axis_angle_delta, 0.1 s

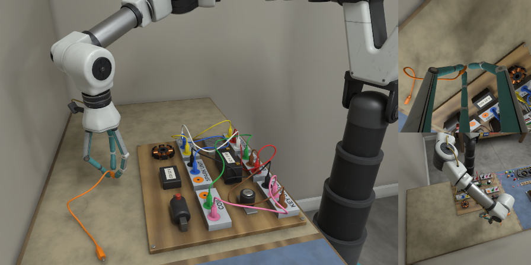R 630 -288 40, -7 -13 -99, -100 -6 7, 14, tips 0 -9 202, 15 9 198, -12 6 203. Base. Camera 785 384 474, -48 -76 -44, -85 53 0

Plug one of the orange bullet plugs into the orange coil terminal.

position: -0.7 -1.4 -2.8; rotation: -0.44 -0.90 0.06 0.1; gripper: 0.0; thumb: 0.0 1.0 -0.3; index: 0.0 0.0 0.0; middle: 1.0 -1.1 -0.5
base: 0.0 0.0 0.0
